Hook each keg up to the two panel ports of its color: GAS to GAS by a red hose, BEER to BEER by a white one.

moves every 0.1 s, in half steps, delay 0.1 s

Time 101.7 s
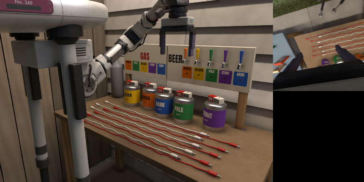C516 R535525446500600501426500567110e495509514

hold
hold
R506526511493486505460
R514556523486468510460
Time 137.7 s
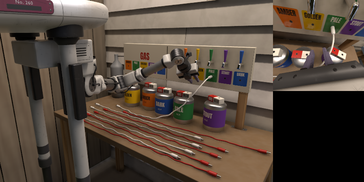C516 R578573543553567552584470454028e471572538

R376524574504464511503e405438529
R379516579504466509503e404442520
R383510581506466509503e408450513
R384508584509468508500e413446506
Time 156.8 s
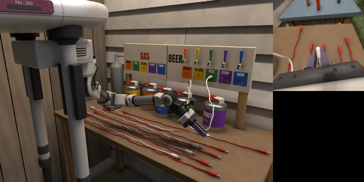C516 R578614464568562460454493412014e459596532

R571402532490454510500
R573408553487444506500
R574414569486436499500
R575418577487432495500
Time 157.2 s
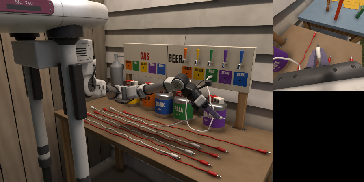C516 R592594471573565480488484402014e477587531

R573422585485432491500
R571426587486430489500
R567428588490430488500
R563430585492432486500
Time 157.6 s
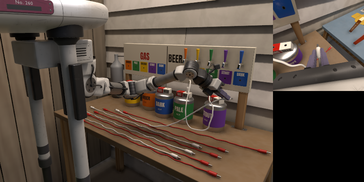C516 R607578489579560511534472410014e490580527

R558438578494440487500
R554450571494448489500e550442473
R548466566498460491500e536428484
R543482561499472494500e522432492
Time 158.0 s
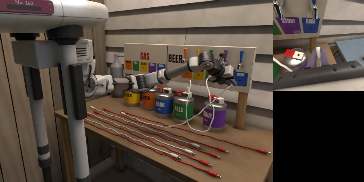C516 R620565504573555540564464432014e502569520

R538504554501484496500e511462494
R534518547e509486494
R526520534500498500500
R518514524
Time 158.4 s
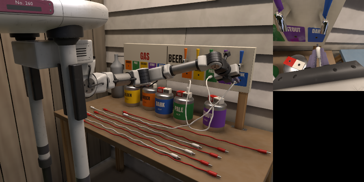C516 R628566514570553548570463439014e506560518

R510508512
hold
hold
hold
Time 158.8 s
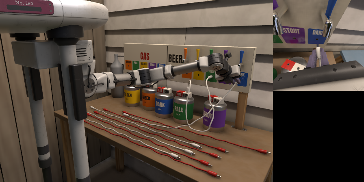C516 R630568516570553548570462439014e507560517

hold
hold
hold
hold
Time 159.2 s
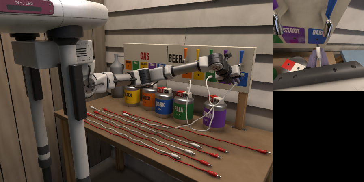C516 R629568517570553548570463439014e507560517

hold
R508492512
R518486522
R520492522
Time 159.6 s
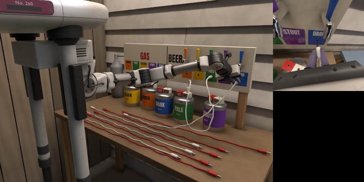C516 R631567518570553548570463439014e507560517

R519506516
R514508513
R510502512
R508500512
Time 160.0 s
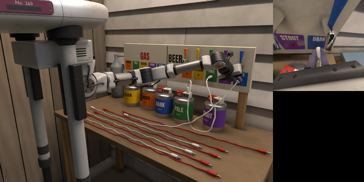C516 R634567521570553548570463439014e509559515

R510500512
hold
hold
hold
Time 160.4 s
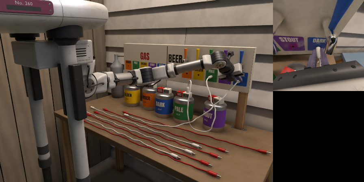C516 R635567522570554547570463439013e510558515

hold
hold
R510500512
R517502519503500496500
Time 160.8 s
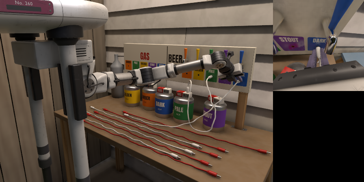C516 R635567522570554547570463439013e510558515

R521502527
R527502532505498495500
R527502532
R521504527
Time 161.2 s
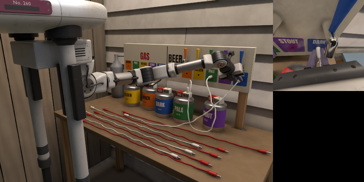C516 R636567523569554548571463440014e511558513

R513502517503500494500
R506502509
R501502504501500496500
R498500500500500498500
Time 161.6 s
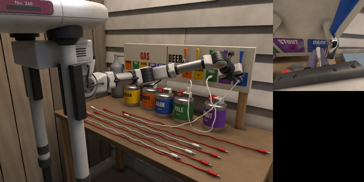C516 R636567523570554547570463439014e510558514

R498500500
hold
R498500500
hold
R496500497500500500514
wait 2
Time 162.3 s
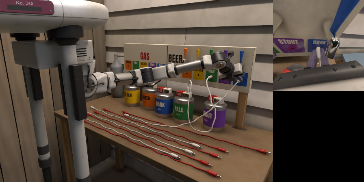C516 R636567523570553547569462439014e510558515

R496500497
hold
hold
R498498498
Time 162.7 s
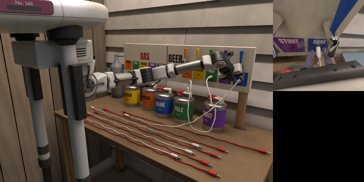C516 R635567523570553547569462439028e509558515

R482486486
R464476473502506502525
R460494452505530507500
R469524437506554511500
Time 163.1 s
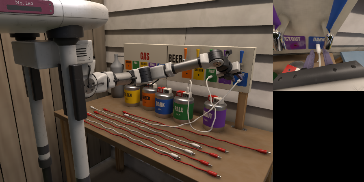C516 R631564519572553545567464436028e507558517

R488556437510568512500
R501572439512574510500
R506574438513576505500
R500560435513576498500
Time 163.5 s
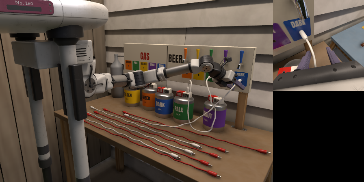C516 R628575506581557512531474409053e499564524

R488538422511576496500
R477520408511576496500
R470510401511576494500
R469510398511578494500
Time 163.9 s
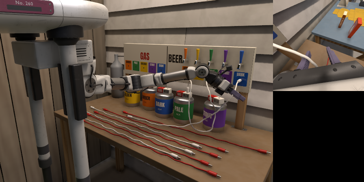C516 R625582489578556473478483404053e495570526

R469512398512578492500
R468514400512574490500
R469522406510568490500
R475526418508558491500
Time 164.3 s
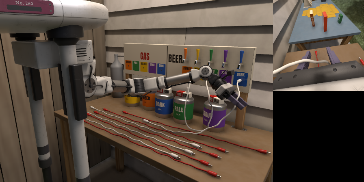C516 R618585468558556440431493428053e499574522

R488540437503540494500
R498546457503522496500
R503544474502510498500
R505534485
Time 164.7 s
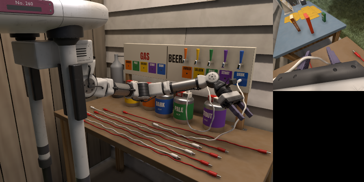C516 R616593456543555429415498447053e504579515

R503518493500500500500
hold
hold
hold
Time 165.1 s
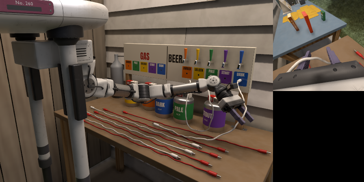C516 R617596455543555429415498448053e505581514

hold
hold
hold
hold
R484504509513498509497
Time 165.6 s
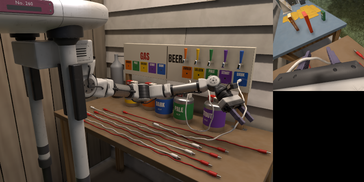C516 R617596455543555429415498448053e505581514

R465508522527498517500
R443510540542496526500
R425510551550494534500
R413504559554490537500
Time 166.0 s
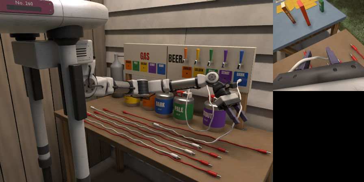C516 R610598459537571440416498446050e503573518

R407498560550490536500
R407492560543490533500e481432523
R412488554537490530500e480444521
R424486545530492524500e479454516
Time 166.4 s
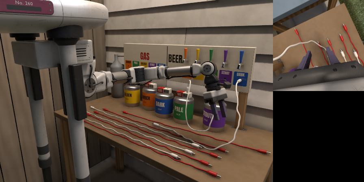C516 R591598472519594472421498439050e499557525

R438488537523492521500e486464511
R452490527517494516500
R466492520512496512500
R482500511
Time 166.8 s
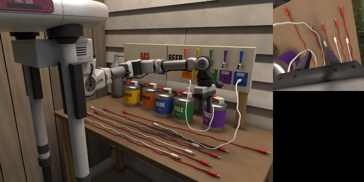C516 R578596480507599491425499434050e496548528

R495500503502500502500
hold
hold
hold
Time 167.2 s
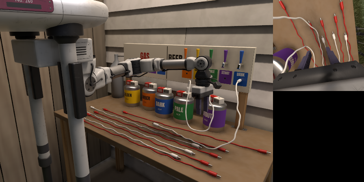C516 R575596481504600494425499434050e495547528

hold
hold
R486498497505486505477
R470498496512470512500
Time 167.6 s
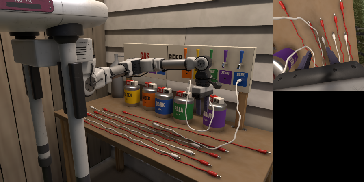C516 R575596481504600493425498434050e495547528

R455498491517454518500
R445498489518442524500
R439498488515436527500e508464489
R437498488513432527500e502452490
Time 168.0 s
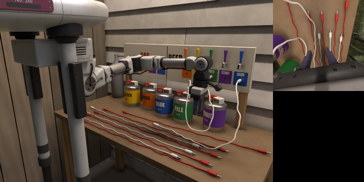C516 R567596479492600503449499414037e496543527

R435500488511430527500
R438504486508430524500
R441506487504428519500
R443508489503426515500
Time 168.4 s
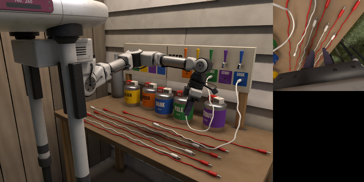C516 R553596477472596502496501400027e496536526

R445512491502426509500
R448516496506426503500
R453520499511426498500
R456524504516426493500e436482528
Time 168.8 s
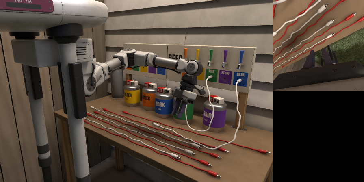C516 R542598475468594488548505412027e486535532

R461528511524430490500e443486524
R464530518531434490500e457476512
R467532524538436491500e473460501
R470532529542438492500
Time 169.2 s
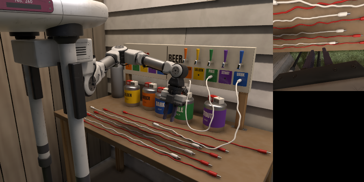C516 R533604477481598491585512449027e475531537

R473532536545440497500e511466486
R477530545547442499500e528482481
R486530554551444502500e537508487
R492526564552446504500e548512481
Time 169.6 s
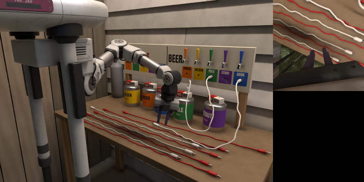C516 R527611484483597515598518495027e476524534

R504524576556450507500e561504471
R518518589557452509500
R531516602559456511500
R540514610559460513500e576514452
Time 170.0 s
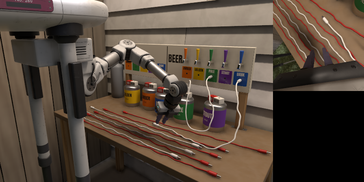C516 R528616500469585543591515538027e487526529

R537518603552466514500e572530455
R528524587542472512500e560546465
R511538561527482509500e536548482
R497546538513492505500
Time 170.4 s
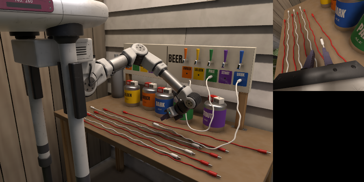C516 R535620521448561560577504564027e501532520

R492544521
R492532511
R495518503
hold
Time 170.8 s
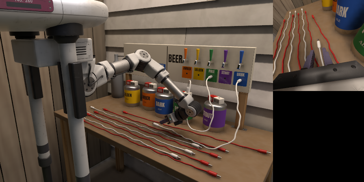C516 R534629526444556561574501567027e504538520

R500500500500500500500
hold
hold
R486508520
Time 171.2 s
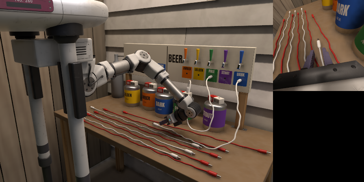C516 R534629527444556561575501567027e504539520

R470516537
R463522542
R469522537
R476524528
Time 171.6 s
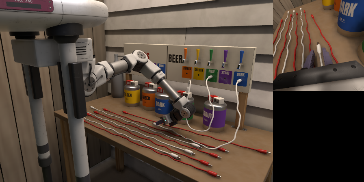C516 R528633533444556561574501567027e500539523

R482526519
R490518510
hold
hold
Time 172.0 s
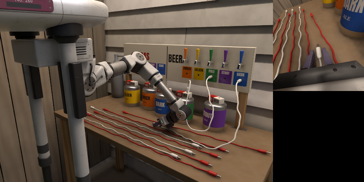C516 R525637537444556561575501567027e498541525

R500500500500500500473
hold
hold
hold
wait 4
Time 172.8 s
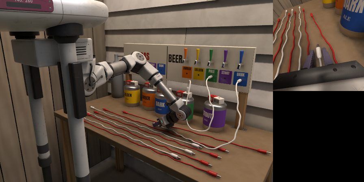C516 R525637537444556561575501567027e498541525

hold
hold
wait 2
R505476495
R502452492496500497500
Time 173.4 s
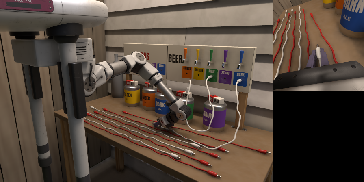C516 R525637537444556561575501567014e498541525

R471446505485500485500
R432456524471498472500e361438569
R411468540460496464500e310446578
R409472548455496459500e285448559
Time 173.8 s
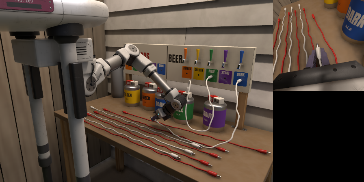C516 R519627538451568554575501567016e484530532

R430456548449492456500
R457434545446490453500e293484509
R483412546446486453500e321516498
R500398545446484453500e359532491
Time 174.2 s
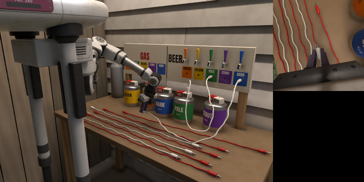C516 R505618547475594523572502570014e440522540

R516390542450480454500e404536492
R531388541452476452500e442540497
R549390544458468453500
R565396545466460455500
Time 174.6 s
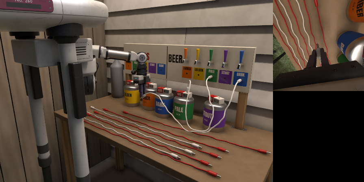C516 R508595556508599487562506578014e417529539

R585412545477450459500
R600428544488440465500e520484502
R604448540497438475500
R600466533503442484500
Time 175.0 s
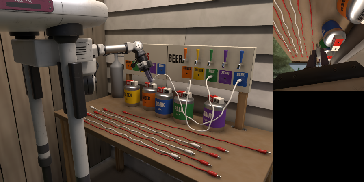C516 R524576566542588479534506594014e418530539

R588488527504452489500
R577506521505460493500
R554528514503474494500
R535544507502488498500
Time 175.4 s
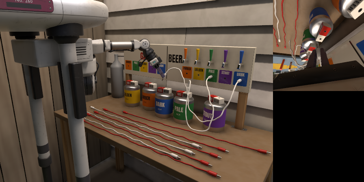C516 R542572572554584499499502600014e427523539

R520546502
R513534498
R506518499
hold
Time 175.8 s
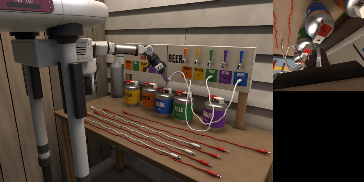C516 R547580573555584502494501600014e431525540

hold
hold
hold
hold
